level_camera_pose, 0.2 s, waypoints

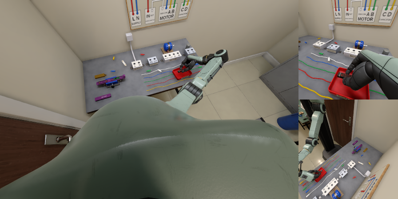R 273 653 547, -50 84 -21, -36 2 93, 3, tips 20 40 149, 21 72 150, 8 53 82, -13 50 73. Base. Camera 1512, 0 92 39, 100 0 0
R568663387450584479464502593003t500500500i500500500m500500500r500500500 B500500500

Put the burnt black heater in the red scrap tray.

R568668387450584479464502593000t501503499i500496499
